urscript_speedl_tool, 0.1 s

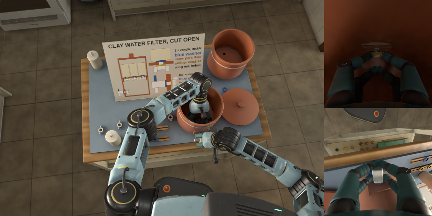R 174 1055 207, -27 95 16, -96 -26 -5, 0, tips 19 -5 130, 19 8 130, -19 18 131, -19 -18 131. L 161 1068 291, 6 85 -52, -99 0 -11, 18, tips 18 15 130, 19 -19 130, -19 -6 131, -19 4 131. Base. Camera 1941, 0 95 32, 100 0 0

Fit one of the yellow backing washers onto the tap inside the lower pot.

speedl(in_tool([0.000, 0.000, 0.000, 0.00, 0.00, 0.00]), a=5) # right
rq_move(255) # right
set_thumb([0.000, 0.000, 0.000]) # right
set_index([0.000, 0.000, 0.000]) # right
set_middle([0.000, 0.000, 0.000]) # right
set_ring([0.000, 0.000, 0.000]) # right
speedl(in_tool([0.004, 0.002, -0.001, 0.00, 0.00, 0.00]), a=5) # left
rq_move(247) # left
set_thumb([0.000, 0.000, 0.000]) # left
set_index([0.000, 0.000, 0.000]) # left
set_middle([0.000, 0.000, 0.000]) # left
set_ring([0.000, 0.000, 0.000]) # left
set_base([0.000, 0.000, 0.00])
